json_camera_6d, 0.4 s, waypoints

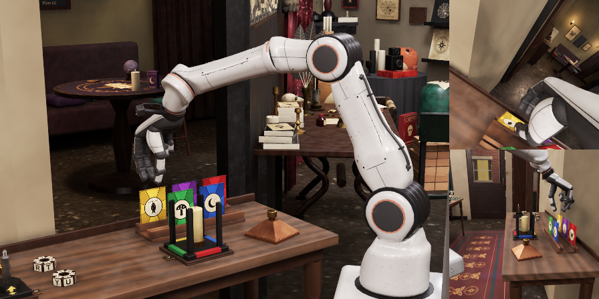R -193 70 1960, 2 98 22, -56 -17 81, 29, tips 21 41 176, 34 92 178, 9 92 178, -14 57 93, -31 56 84. Camera 664, -1 -97 -22
{"arm": {"position": [-0.193, 0.070, 1.960], "rotation": [-0.828, 0.134, -0.544, -0.560, -0.171, 0.811], "gripper": 0.029, "thumb": [0.021, 0.041, 0.176], "index": [0.034, 0.092, 0.178], "middle": [0.009, 0.092, 0.178], "ring": [-0.014, 0.057, 0.093], "little": [-0.031, 0.056, 0.084]}}

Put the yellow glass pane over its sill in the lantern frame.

{"arm": {"position": [-0.194, 0.078, 1.963], "rotation": [-0.830, 0.132, -0.542, -0.558, -0.184, 0.809], "gripper": 0.030, "thumb": [0.021, 0.041, 0.176], "index": [0.034, 0.093, 0.178], "middle": [0.009, 0.092, 0.178], "ring": [-0.014, 0.058, 0.094], "little": [-0.030, 0.056, 0.084]}}
